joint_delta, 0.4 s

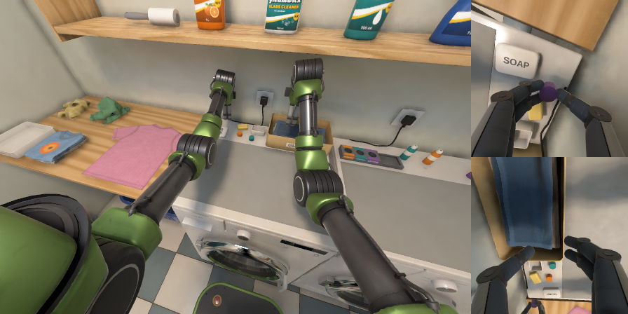R joints -17 63 69 -10 -88 -170, 777 -35 162, 7 0 -100, -100 -5 -7, 46, tips 0 -32 145, 12 31 147, -12 31 147. L joints 3 67 43 -9 -67 -168, 861 274 71, 6 2 -100, 97 25 6, 16, tips 0 17 144, 12 -17 147, -12 -16 147. Torso joints 427. Base. Camera 113 23 583, 66 18 -73, 27 -96 0

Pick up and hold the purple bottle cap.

R500500500500500500501t500500500i500500500m500500500 L477467619496412498485t500480492i500518493m500516494 B500500500
